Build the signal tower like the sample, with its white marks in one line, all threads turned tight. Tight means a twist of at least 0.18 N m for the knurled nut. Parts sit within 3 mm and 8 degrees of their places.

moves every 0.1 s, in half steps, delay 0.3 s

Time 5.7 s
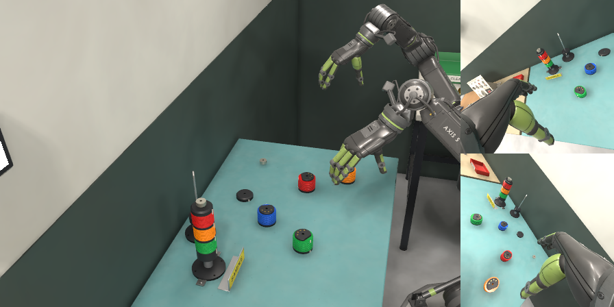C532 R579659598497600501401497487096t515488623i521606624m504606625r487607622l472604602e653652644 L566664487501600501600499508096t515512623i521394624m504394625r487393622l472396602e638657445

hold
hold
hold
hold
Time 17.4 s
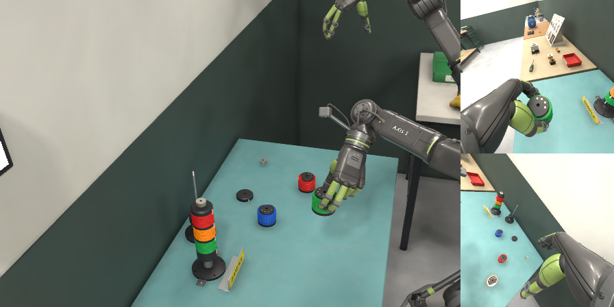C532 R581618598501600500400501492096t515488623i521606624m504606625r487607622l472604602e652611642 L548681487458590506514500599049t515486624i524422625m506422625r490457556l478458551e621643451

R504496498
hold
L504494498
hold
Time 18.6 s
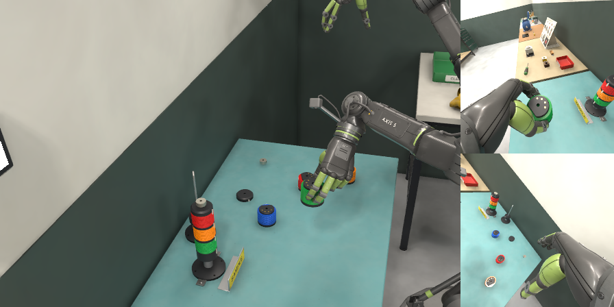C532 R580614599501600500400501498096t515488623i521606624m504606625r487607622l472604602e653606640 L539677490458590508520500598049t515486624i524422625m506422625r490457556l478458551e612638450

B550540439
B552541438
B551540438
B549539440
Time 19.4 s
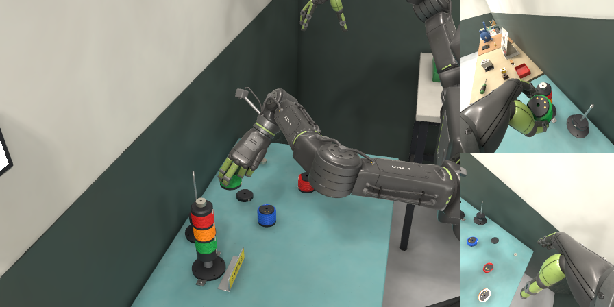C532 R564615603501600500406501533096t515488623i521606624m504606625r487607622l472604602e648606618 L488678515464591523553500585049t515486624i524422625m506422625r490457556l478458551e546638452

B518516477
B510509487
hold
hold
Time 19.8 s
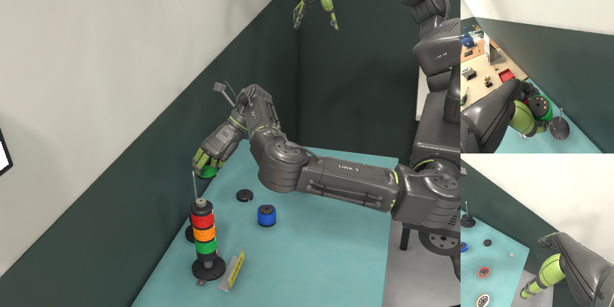C532 R559615606501600500410501544096t515488623i521606624m504606625r487607622l472604602e645606610 L474678528467591527562500578049t515486624i524422625m506422625r490457556l478458551e521638459

hold
Li498515497m500514496
hold
hold
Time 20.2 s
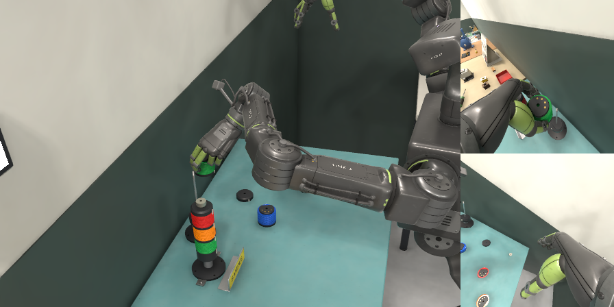C532 R560614607501600500411501545096t515488623i521606624m504606625r487607622l472604602e645606609 L473678530467590527564500577049t515486624i524422625m506422625r490457556l478458551e517638460

hold
hold
hold
R502498497 L489498507
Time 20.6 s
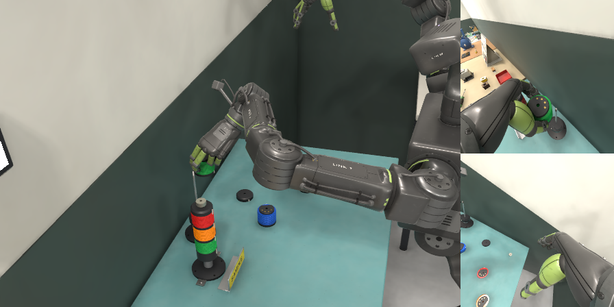C532 R559615607501600500411501545096t515488623i521606624m504606625r487607622l472604602e644606609 L473678530467591527564500577049t515487624i523422625m506422625r490457556l478458551e517638461

L472500518499500497500
L463506526498498496500
L461510530
L475516518
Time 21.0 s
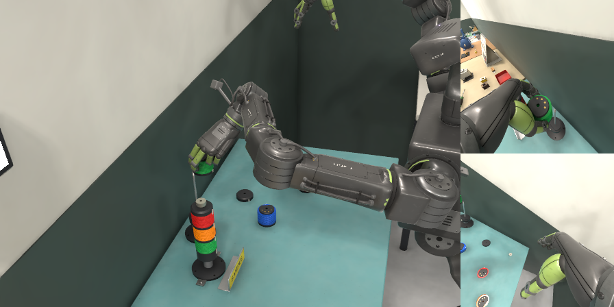C532 R560615607501600500411501545096t515488623i521606624m504606625r487607622l472604602e644606609 L471678531467591527564500577049t515487624i523422625m506422625r490457556l478458551e517638462

L492522505
L499528497
L500534496
L500546496e497520498
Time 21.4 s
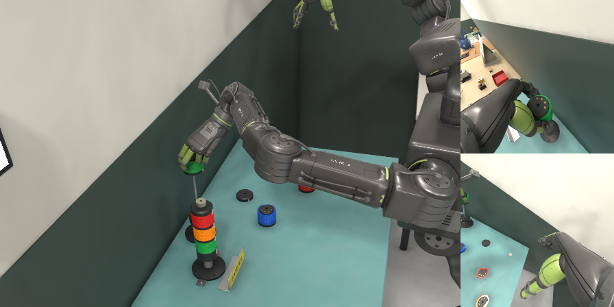C532 R559615607501600500411501545096t515488623i521606624m504606625r487607622l472604602e644606609 L464681536469591526563500578049t515487624i523422625m506422625r490457556l478458551e519641470

L501562498e496526502
L501570498e496532502
L502572497
L502572497
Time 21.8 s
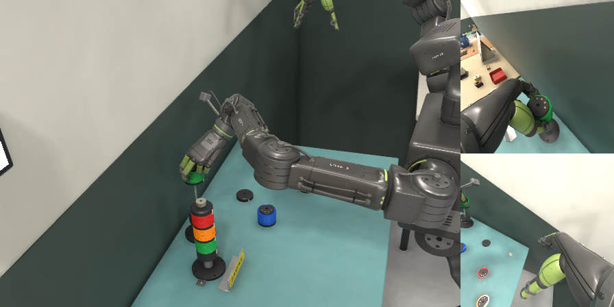C532 R559615607501600500411501545096t515488623i521606624m504606625r487607622l472604602e644606609 L464691536468591526563500578049t515487624i523422625m506422625r490457556l478458551e518645470

L502570497
L499566497
L501558498
L501540498
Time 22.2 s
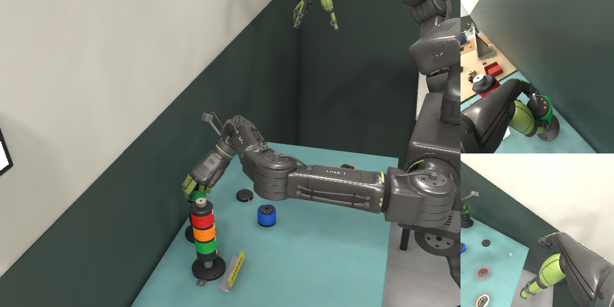C532 R559615607501600500411501545096t515488623i521606624m504606625r487607622l472604602e644606609 L464707536468591526563500578049t515487624i523422625m506422625r490457556l478458551e517653470

L502524497
L502514497
L502512497e501502506
L501506498
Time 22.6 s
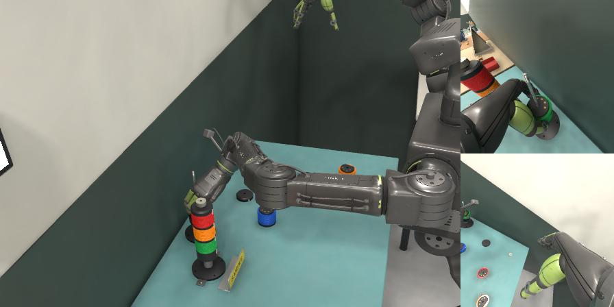C532 R559615607501600500411501545096t515488623i521606624m504606625r487607622l472604602e644606609 L464719536468591526563500578049t515487624i523422625m506422625r490457556l478458551e517660471

hold
hold
hold
Rr500499500
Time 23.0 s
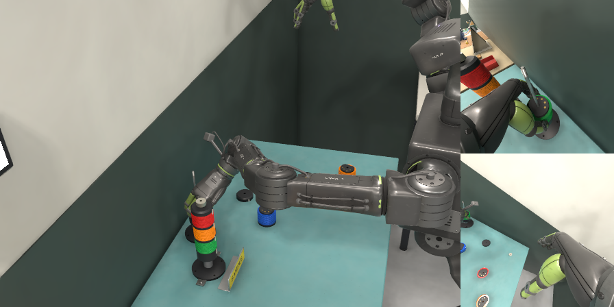C532 R559615607501600500411501545096t515488623i521606624m504606625r487607622l472604602e644606609 L464721536468591526563500578049t515487624i523422625m506422625r490457556l478458551e517661472

Ri501500500m501500500r500480501l501492504
Ri502500500m502500500r501448487l503463506
Rr502437457l507439486
Ri502500500r502456447l507444457
Rr502484459l505472452
Rr501498486l501496470
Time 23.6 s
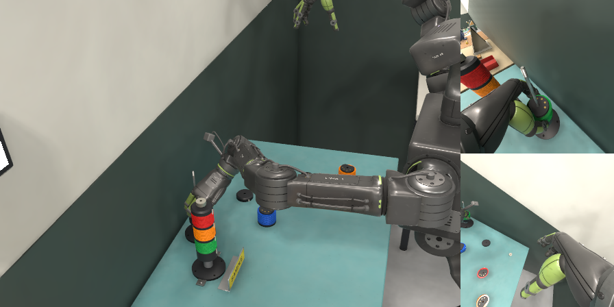C532 R559615607501600500411501545096t515488623i522605624m505606625r488570618l473581609e644606609 L464721536468591526563500578049t515487624i523422625m506422625r490457556l478458551e517661472

Rr500500498l500501493
Rt500504501i500494501m500495500r500500497l500500498 Lt501477496i499511499m500510498
R505498496499494502500 Lt500492500i500504500m500504500
R512498496496486502500t500504501m500495500 L501498498t500501500i500499500m500499500
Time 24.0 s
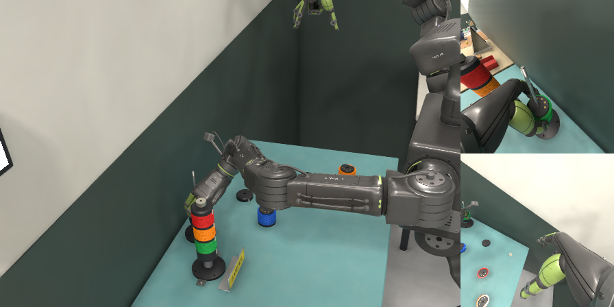C532 R559615607501600500411501545096t515488623i524605624m506606625r490540570l479539561e644606609 L464721536468591526563500578049t515487624i523422625m506422625r490457556l478458551e517661472

R518498494493478503500t500505501m500499500l500500499 Lt500503500i500497500m500497500
R522500495492470502500t500510502i500496501m500497500r500501498l500501498 L502496497t500505500i500495500m500495500
R525506494492466502500t500504501i500498500m500498500r500500499l500500499 L513488487t500516499i500483499m500483499r500502504l500502504
R526518492489466503500t500499500i500501500 L526476476t500514500i500485500m500485500r500501504l500501503
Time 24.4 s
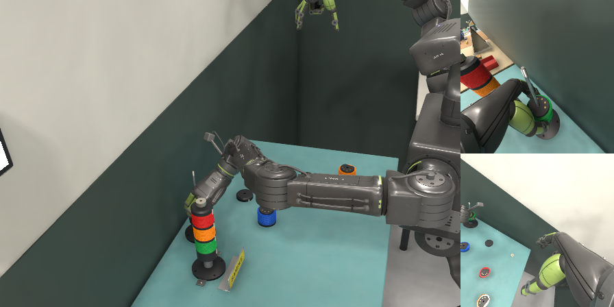C532 R561615607500600498408501538093t515492624i524599625m506601625r490540566l479539560e645608610 L464721536468591526563500578053t515488625i524421625m506420626r490457556l478458551e517661472

R525538490489464503500r500500501 L542464462t500509500i500490500m500490500r500502507l501502506
R527558491490464501500t500497499i500502500e527552528 L549452455l500500503
R526580492490466501500e533560527 L540432461t500499500r500500504l500500503
R523596493488466500500 L528410473501502498500r500500502l500500502e498448468
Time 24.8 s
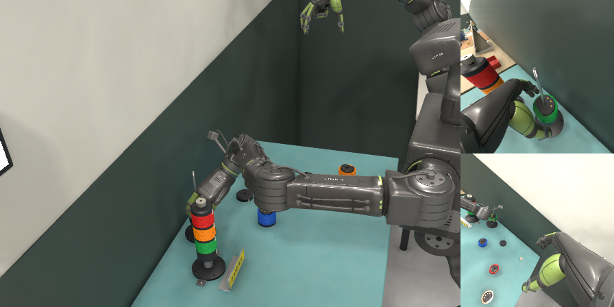C532 R566618606499599490401501514088t515496625i524599626m506599625r490540565l478539559e648615614 L468718533468591526563500578082t515502624i524405625m506405625r490458559l478459554e516659469

R522606495489466498500 L517398484499504497500r500500502e502446478
R520606494489466498500 L508392491498504499500e506444487
R520606494489466498500 L506392487498506499500r500500502l500500501e508446484
R520606494490466496500 L510396480498510499500e509448475
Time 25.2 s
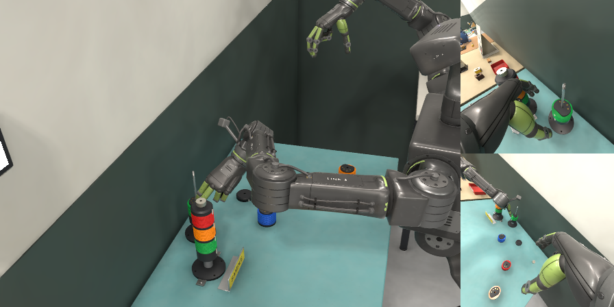C532 R571637604503598482401500487090t515494624i524599626m506599625r490540566l478539559e655628620 L476702526469591527564499577082t515502624i524405626m506404626r490459564l478460558e515651459

R521604492491468495500 L520416468497522498500l501501501
R520604491491468495500 L528442454498532496500
R520606491491468495500 L532472449496536495500
R519604493493470496500 L532490449495536497500
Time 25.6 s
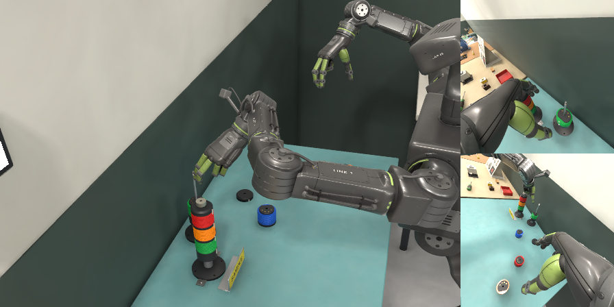C532 R576661603510597476407500462090t515494624i524599626m506599625r490540566l478539559e661641623 L478679524471592527569500572082t515502624i524405626m506404626r490459566l478460559e516639454

R517606496493472496500 L530498451495536497500
R515606495493472496500 L532498452495536497500
R516606493493474496500e481506505 L532498452495536497500
R516606493496476495500 L533500450494536499500
